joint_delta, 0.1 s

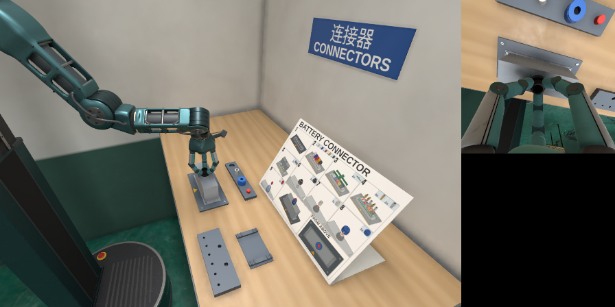R joints 11 25 63 39 -91 86, 519 -17 900, 0 -1 -100, -14 -99 1, 19, tips 0 -17 153, 15 9 153, -16 9 153. Torso joints 834. Base. Camera 465 -704 1432, 18 81 -56, 97 -23 -2

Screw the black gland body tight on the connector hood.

R498517469496478454485t500516492i481488489m520488488 B500500500
